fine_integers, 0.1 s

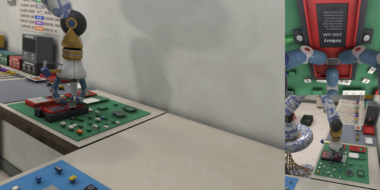R 442 -155 877, 1 -1 -100, 58 82 0, 20, tips 0 -18 133, 16 9 133, -15 9 132. Base. Camera -83 -678 1122, 86 45 -24, 49 -86 13
44184,-15512,87715,9465,29767,-131,1952,0,-1769,13277,1598,911,13315,-1493,853,13188,0,0,0

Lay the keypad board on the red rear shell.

44236,-15453,88392,9465,29767,-124,2056,0,-1922,13278,1644,930,13342,-1505,830,13191,1,12,2
